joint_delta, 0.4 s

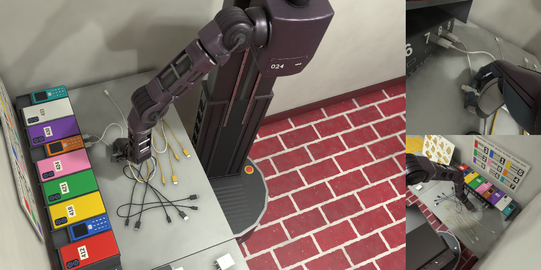R joints 17 51 -112 52 79 -40 -154, 39 -484 -2, 2 -29 -96, -100 -6 0, 1, tips 15 28 90, 18 48 92, 5 37 59, -9 34 53, -18 33 48. Torso joints 926. Base. Camera 841 -529 1450, -49 22 -84, 22 97 12

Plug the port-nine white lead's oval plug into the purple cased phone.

R514489471528413467645499t501513494i500487492m500500496r500500498l500500497 B500500500
